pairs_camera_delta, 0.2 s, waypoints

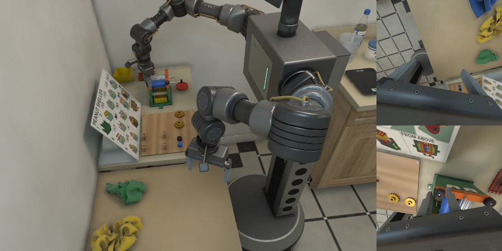R -217 -230 1552, 6 71 70, -50 -59 64, 32. L 63 146 909, 5 71 70, -92 -25 32, 110. Base. Camera 1059, -6 -71 -70

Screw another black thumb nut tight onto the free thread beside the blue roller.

R: position x=+0 y=+0 z=+1 rotation rx=-1.8 ry=-22.7 rz=-22.4 | L: position x=+0 y=+0 z=+0 | base forward=+0 left=+0 turn_left=+0.0
